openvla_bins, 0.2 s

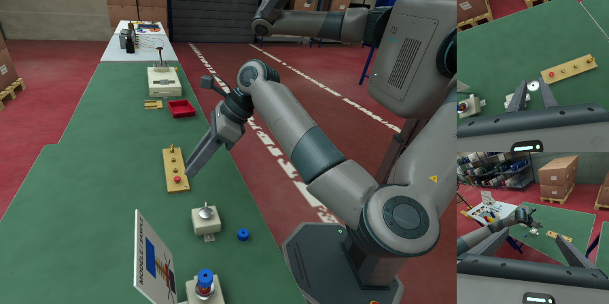R 151 -389 671, -49 81 -33, -69 -12 72, 128. L -90 36 626, -59 70 41, -7 -55 84, 32. Camera 496, 6 -84 -54

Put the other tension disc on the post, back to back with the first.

128 128 128 128 128 128 255 142 143 109 129 120 124 55
